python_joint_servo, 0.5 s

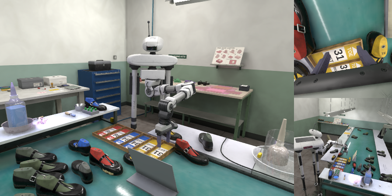R joints -45 103 98 89 77 82 -85, 805 6 817, 1 0 -100, 69 -73 1, 75. Torso joints 527. Base. Camera 1774 -180 1326, -97 8 -24, 8 100 2
arm.servo_j([-0.777, 1.793, 1.716, 1.547, 1.343, 1.427, -1.492])
arm.gripper.move(0.075)
torso.move(0.527)
base.move(0.000, 0.000, 0.000)

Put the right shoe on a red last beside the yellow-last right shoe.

arm.servo_j([-1.062, 1.779, 1.705, 1.628, 1.371, 1.427, -1.228])
